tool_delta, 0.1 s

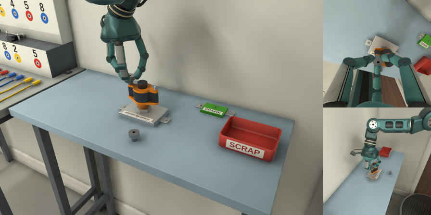R -88 285 627, 10 99 -8, 83 -13 -54, 18, tips 0 -16 151, 17 10 153, -14 8 151. Base. Camera 393, -1 52 85, 100 1 0

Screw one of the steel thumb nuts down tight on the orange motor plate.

R502502500500494555485t500519490i474483483m521487486 B500500500
